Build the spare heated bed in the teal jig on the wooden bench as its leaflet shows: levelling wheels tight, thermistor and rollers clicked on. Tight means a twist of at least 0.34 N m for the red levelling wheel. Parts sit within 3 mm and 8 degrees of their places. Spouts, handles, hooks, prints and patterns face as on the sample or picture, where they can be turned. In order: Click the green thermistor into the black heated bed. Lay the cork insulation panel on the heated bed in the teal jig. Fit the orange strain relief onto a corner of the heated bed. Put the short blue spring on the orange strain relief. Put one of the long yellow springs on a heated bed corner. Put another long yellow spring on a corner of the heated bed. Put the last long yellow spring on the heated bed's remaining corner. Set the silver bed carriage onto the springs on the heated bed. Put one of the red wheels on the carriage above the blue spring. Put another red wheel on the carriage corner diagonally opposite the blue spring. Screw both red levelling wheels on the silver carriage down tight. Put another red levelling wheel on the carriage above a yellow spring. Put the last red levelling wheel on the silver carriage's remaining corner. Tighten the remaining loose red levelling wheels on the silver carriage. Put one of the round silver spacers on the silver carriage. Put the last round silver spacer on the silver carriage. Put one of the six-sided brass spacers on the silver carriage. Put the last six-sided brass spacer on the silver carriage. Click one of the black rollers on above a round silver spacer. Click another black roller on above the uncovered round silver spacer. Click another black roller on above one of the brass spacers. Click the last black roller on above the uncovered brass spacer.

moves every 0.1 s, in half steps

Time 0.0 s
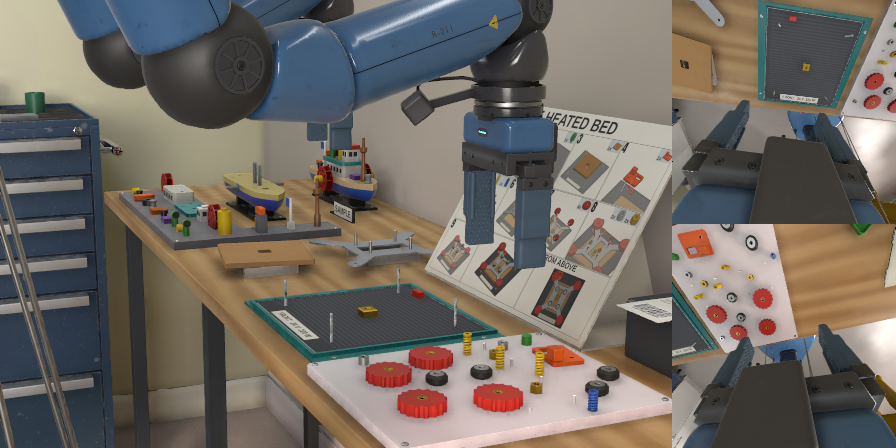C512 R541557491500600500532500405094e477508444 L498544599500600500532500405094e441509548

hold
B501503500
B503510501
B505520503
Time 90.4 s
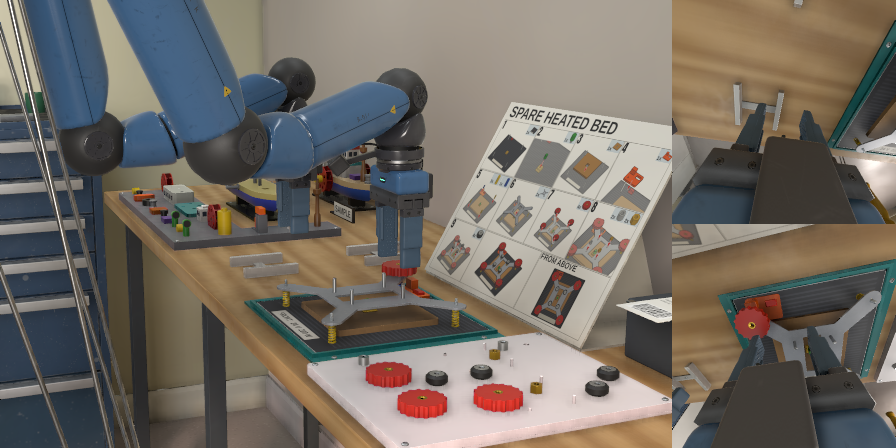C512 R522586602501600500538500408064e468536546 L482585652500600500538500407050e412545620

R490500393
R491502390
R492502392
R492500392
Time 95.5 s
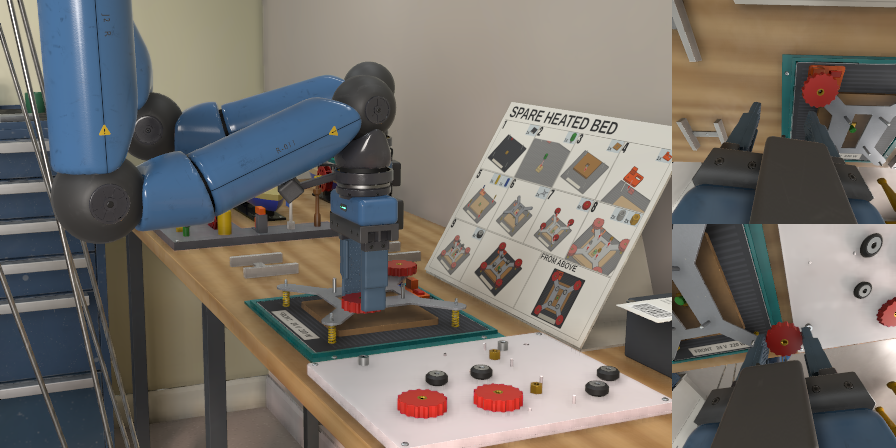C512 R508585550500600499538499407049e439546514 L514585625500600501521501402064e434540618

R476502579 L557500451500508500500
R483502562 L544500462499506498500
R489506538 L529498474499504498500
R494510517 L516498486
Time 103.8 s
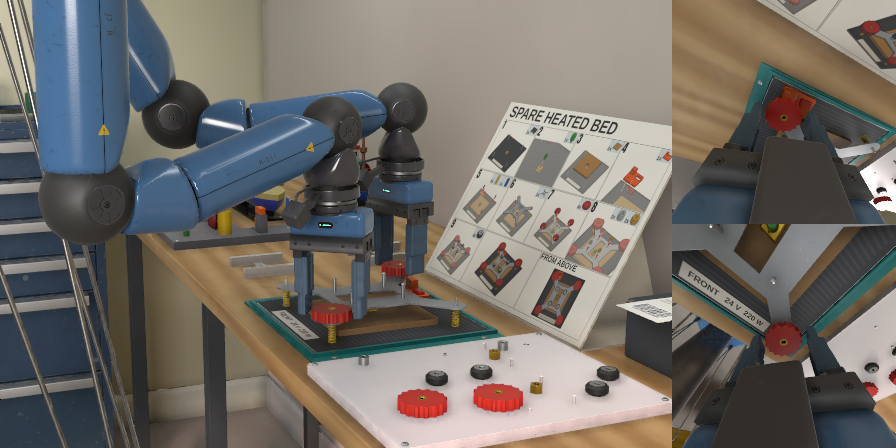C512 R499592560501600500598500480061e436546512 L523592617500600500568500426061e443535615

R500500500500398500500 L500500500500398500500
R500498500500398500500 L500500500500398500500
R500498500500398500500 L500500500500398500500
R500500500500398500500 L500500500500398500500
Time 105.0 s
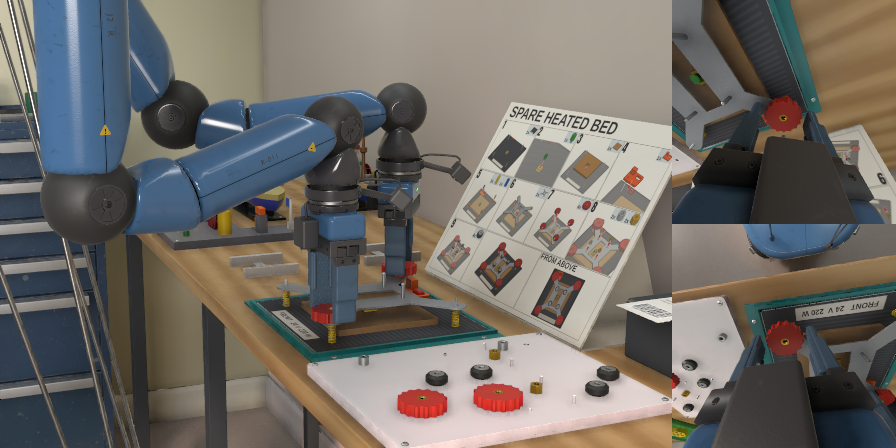C512 R499592559499600500456500590061e437546512 L523592617500600500518500598061e443535615

hold
R500500500502500499460 L500500500500500500460
R500500500502500499460 L500498500500502500460
R498500501500500500460 L500498500500502500460
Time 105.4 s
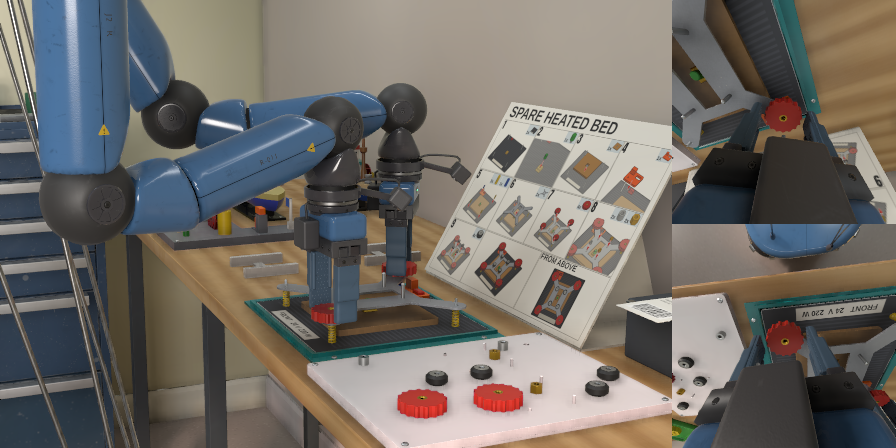C512 R499592559500600501455499589061e436546512 L523592617500600500517500599060e443535615

hold
R500498500500500500460 L500500500500500500460
R500498500500502500490 L500500500500500500490
R500498500500502500490 L500500500500500500490
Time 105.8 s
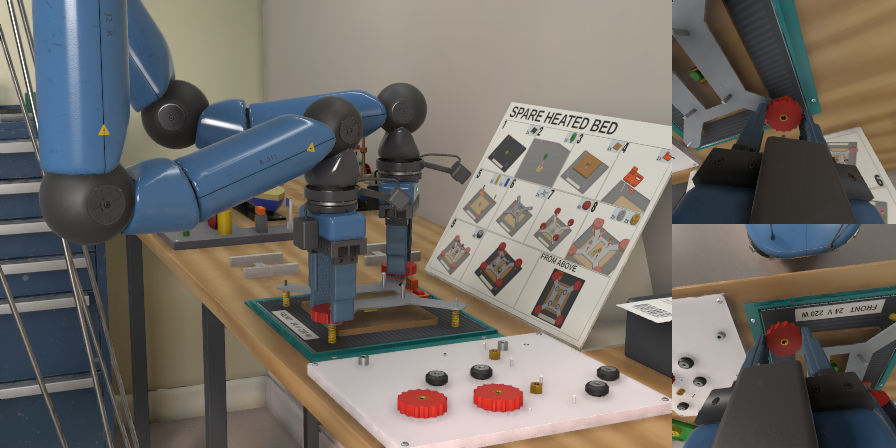C512 R499592560500600500456500590048e436546512 L523592617500600500517500599049e443535615

R500498500500500500490 L500500500500500500490
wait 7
R502498499
hold
hold
R502498499500544500500 L500500500500544500500
R502498499500588500500 L500500500500586500500
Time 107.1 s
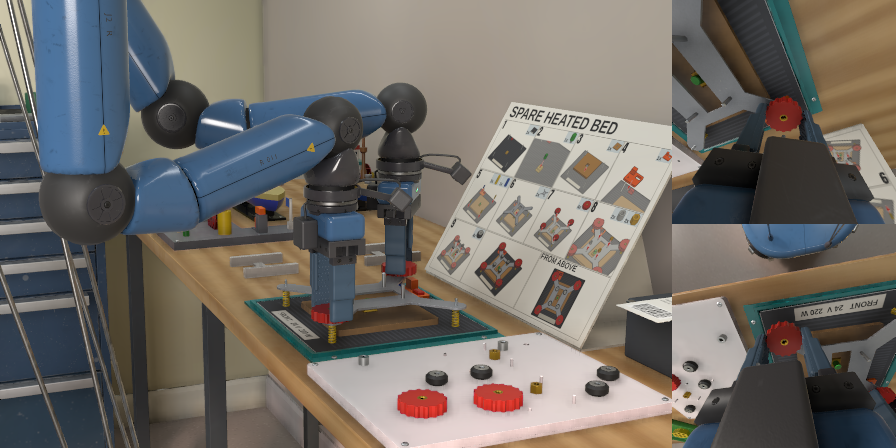C512 R499592559500600500468500595048e436546512 L523592617500600500530500595049e443535615

R502498499500602500500 L500500500500600500500
R500498500500602500500 L501500502500602500500
R501498502500604500500 L501500502500602500500
R502498499500604500500 L501500502500602500500
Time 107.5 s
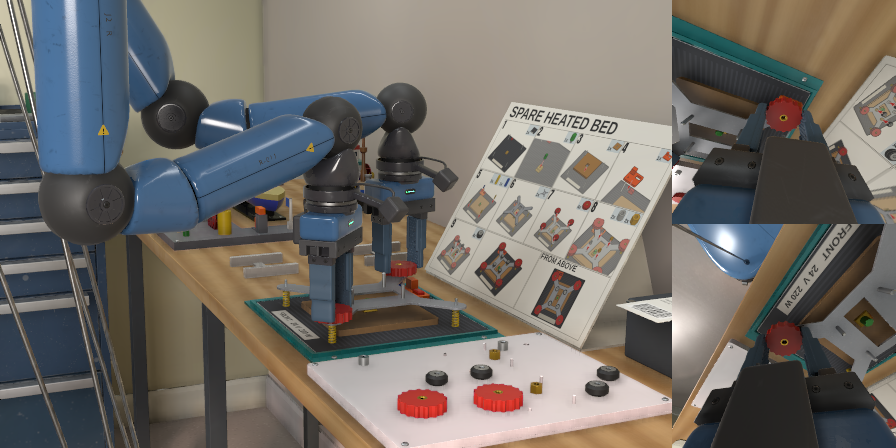C512 R499592560500600500544500590048e436546512 L523592617500600500588500547049e443535615

R502498499500602500500 L498500501500602500500
R502498499500602500500 L498500501500604500500
R502498499500602500500 L501500502500602500500
R503498501500602500500 L501500502500602500500
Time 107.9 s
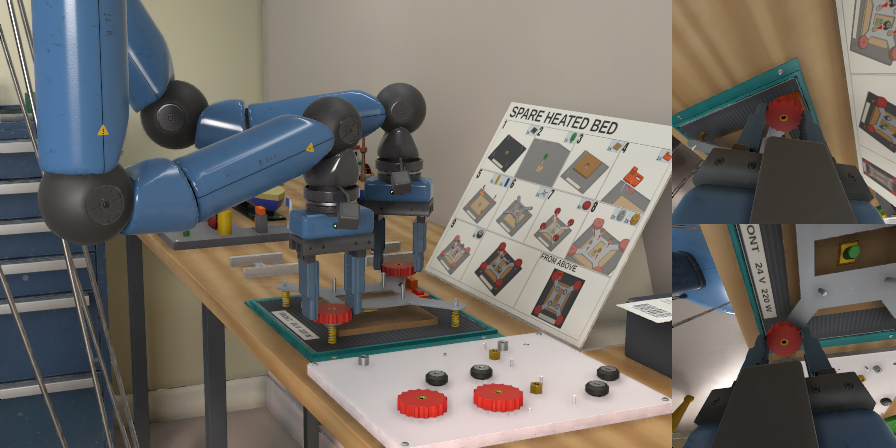C512 R499592559500600500595500532048e436546512 L523592617500600499596500470049e443535615

R503498501500602500500 L501500502500602500500
R502498499500604500500 L501500502500602500500
R502498499500604500500 L500500500500602500500
R502498499500602500500 L500500500500604500500
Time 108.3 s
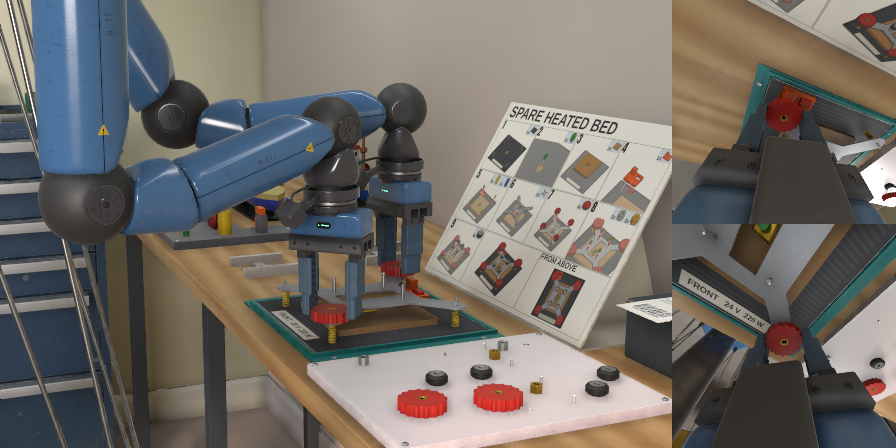C512 R499592559500600500589500455048e436546512 L523592617500600499547500412049e443535615

R502498499500602500500 L501500502500604500500
R502498499500602500500 L501502502500602500500
R502498499500602500500 L501502502500602500500
R502498499500604500500 L501502502500602500500
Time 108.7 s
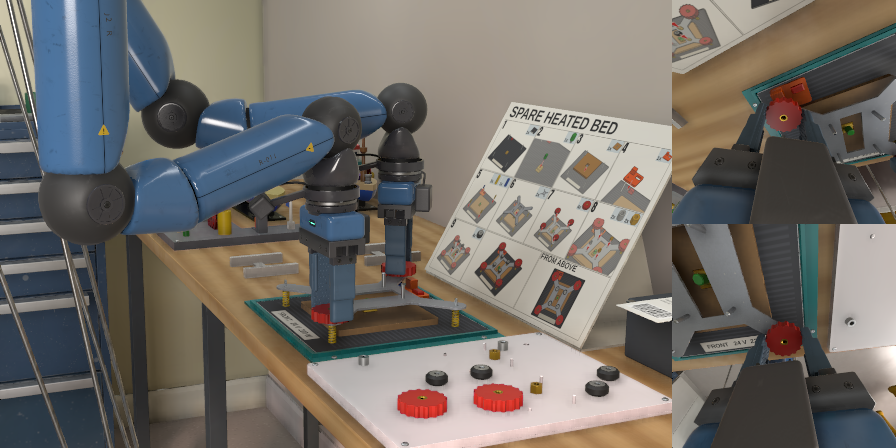C512 R499592559500600500532500405048e436546512 L523592617500600500470500405049e443535615

R502498499500604500500 L501502502500602500500
R502498499500602500500 L501502502500602500500
R502500499500602500500 L501502502500602500500
R502500499500602500500 L501502502500602500500
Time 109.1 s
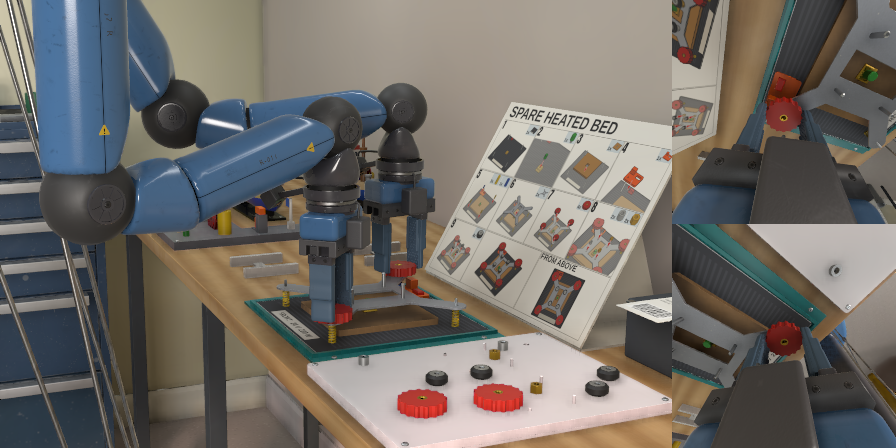C512 R499592559500600500455500410048e437546512 L523592617500600500411500454049e443535615

R502498499500602500500 L501502502502602499500
R502498499500602500500 L501502502502602499500
R502498499500604500500 L501502502500604500500
R502498499500604500500 L501502502500602500500
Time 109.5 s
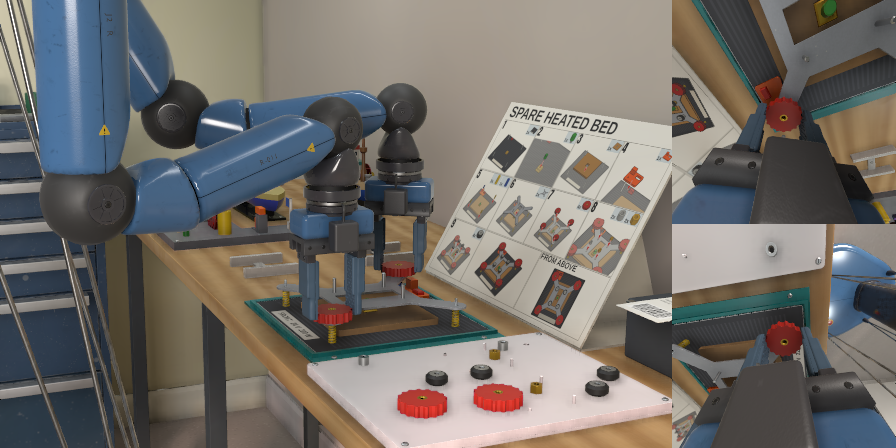C512 R499592559500600500405500468048e437546512 L523592617500600500405500530049e443535615

R502498499500602500500 L501502502500602500500
R502500499500602500500 L501502502502602499500
R502500499500604500500 L501502502502602499500
R502500499500596500512 L501502502500596500512
